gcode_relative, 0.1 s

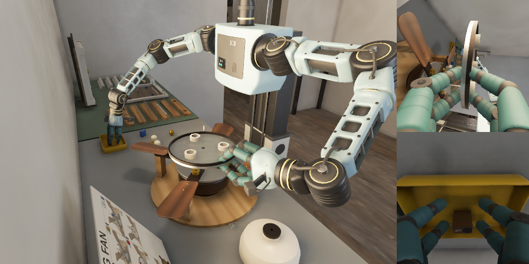R 563 -346 21, 25 0 -97, 0 100 0, 42, tips 19 -30 131, 19 29 131, -19 28 132, -19 -29 132. L 371 430 296, 36 -91 -23, 8 -21 97, 0, tips 19 10 129, 19 -5 130, -19 -7 128, -19 9 130. Base. Camera 645 859 631, -37 -81 -46, -91 42 -1

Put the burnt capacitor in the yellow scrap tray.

T1 G91 G1 X0.1 Y0.4 Z6.8
T1 M100 (middle) 0.0 0.9 -0.5
T1 M100 (ring) 0.0 -0.9 -0.7
